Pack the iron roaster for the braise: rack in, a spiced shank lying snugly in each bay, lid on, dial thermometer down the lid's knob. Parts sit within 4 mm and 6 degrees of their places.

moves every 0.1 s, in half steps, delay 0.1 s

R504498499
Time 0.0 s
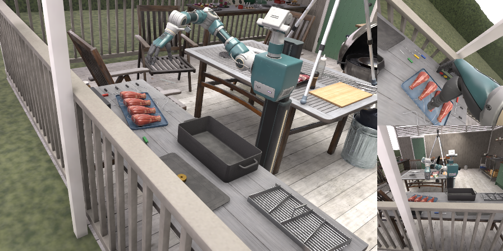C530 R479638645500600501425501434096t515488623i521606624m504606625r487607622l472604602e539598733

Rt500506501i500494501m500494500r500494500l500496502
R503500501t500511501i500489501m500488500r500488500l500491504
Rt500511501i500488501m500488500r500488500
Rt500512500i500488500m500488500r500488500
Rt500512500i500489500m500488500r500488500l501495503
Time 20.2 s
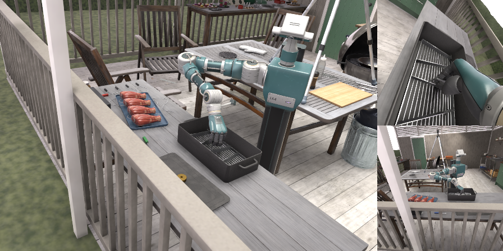C530 R554706569500600500530500404000t515546622i522551626m505548623r488550621l472548608e512645665

R503504501t503520490i498484493m500496498
Rt501507497i499495498m500499499l501500500
Rt500499500i501501500m500501500r500501500l500501500
Ri501501500m500501500r500502500
Rt500499500i500501500m500502500r500503500l500502500
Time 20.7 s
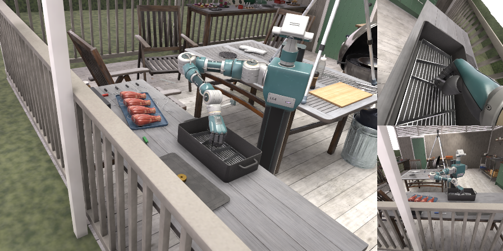C530 R554707569500600500530500404000t515544622i522553626m504549624r488550621l472548608e512645665

Rt500498500i500501500m500503500r500504500l500503500
Rt500494501i500506500m500507501r500505500l501509500
Rt500486501i500511500m500511501r499516501l502520500
R503498501t500482501i500515499m500516501r500517500l503522500
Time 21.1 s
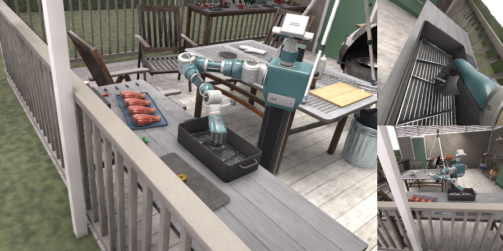C530 R554707569500600500530500404001t515540623i521557626m504555624r488555621l471555608e512645665

Rt500487501r500511500l502515500
Rm500508501r500506500l500506500
Rr500502501l499500501
hold
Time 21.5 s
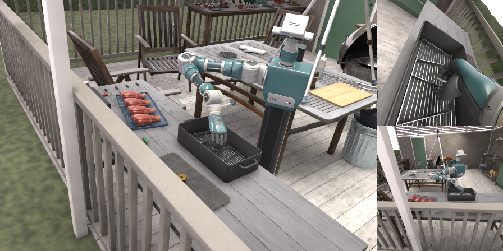C530 R554707569500600500530500404030t515525624i522570625m504569625r487570621l473574609e512645665

Rl500499500
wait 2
R503474501t500494500i499505500m500506500r500506500l500506500
R499444503500502500500t500488500i499511500m500511500r500511500l500508500
R489418512500510500500t500484500i500515500m500516500r500515500l500515500
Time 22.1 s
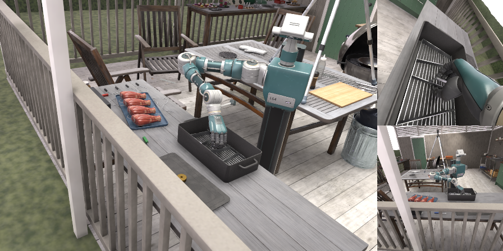C530 R554703569500600500530500404037t515521624i521573625m504573625r487574622l473576609e513644666

R475408527500522500500t500482500i500517500m500517500r500517500l500514499
R450428551500542500500t500482500i500516500m500517500r500517499l500514497
R427458571500558500500t500486500i500513500m500513500r500513499l500509497e544494605
R413484582500568500500i500508500l500508497e555502610
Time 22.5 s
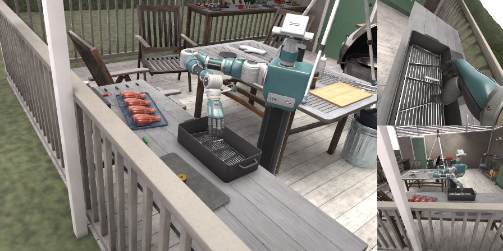C530 R546688576500600500508500400081t515499624i521594626m504595626r487595622l472594607e519641681

R412494584501570502500r500503500e561502601
R411498582501570502500e561500587
R413500582501570502500e558500572
R412500584501572502500e554502562
